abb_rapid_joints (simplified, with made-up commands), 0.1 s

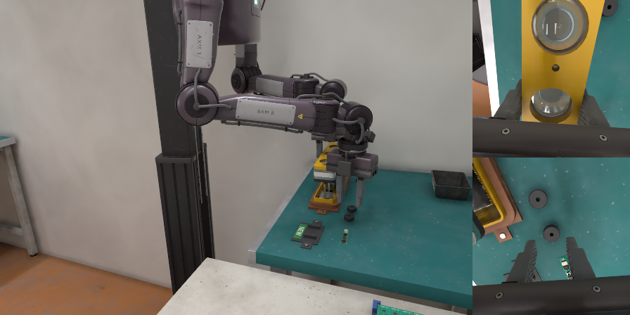R joints -12 3 -14 96 0 -84 -48, 375 -148 59, 0 0 -100, 89 -46 0, 36. L joints -6 5 -43 98 31 -90 90, 338 27 94, 0 0 -100, 98 -22 0, 56. Torso joints 902. Base. Camera 278 -992 446, -21 93 -31, 98 20 -5
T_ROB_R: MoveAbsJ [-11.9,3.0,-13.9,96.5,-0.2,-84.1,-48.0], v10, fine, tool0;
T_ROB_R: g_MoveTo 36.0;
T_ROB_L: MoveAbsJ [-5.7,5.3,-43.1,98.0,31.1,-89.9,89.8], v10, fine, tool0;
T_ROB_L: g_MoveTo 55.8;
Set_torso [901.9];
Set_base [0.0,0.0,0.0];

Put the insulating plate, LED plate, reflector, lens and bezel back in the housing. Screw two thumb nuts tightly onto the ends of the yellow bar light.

T_ROB_R: MoveAbsJ [-11.9,3.0,-14.0,96.5,-0.2,-84.1,-48.0], v10, fine, tool0;
T_ROB_L: MoveAbsJ [-5.8,5.0,-42.8,97.3,30.9,-89.3,89.5], v40, fine, tool0;
T_ROB_L: g_MoveTo 45.8;
Set_base [0.1,0.1,0.0];
